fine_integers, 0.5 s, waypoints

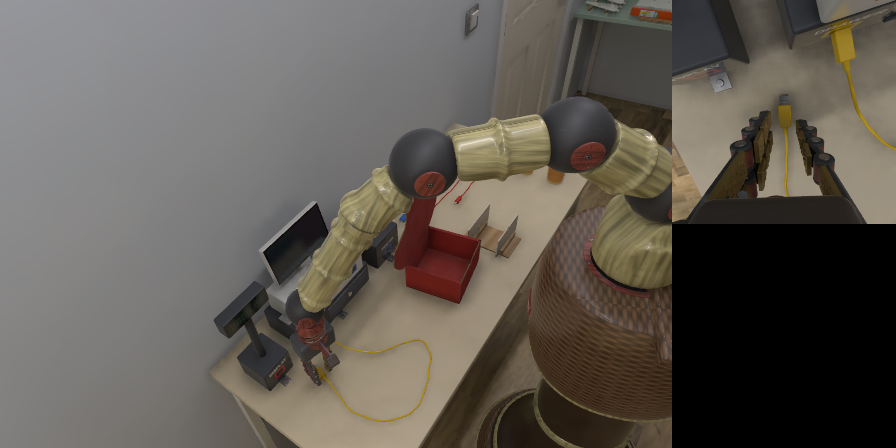R 664 227 860, 4 -3 -100, -57 -82 0, 29. Base. Camera 303 758 1954, 31 -65 -69, -94 -31 -13
66429,22686,86043,29826,-9339,783,2935,0,0,0

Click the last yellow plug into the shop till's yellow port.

66418,22646,84363,29846,-9328,770,2936,-4,0,1
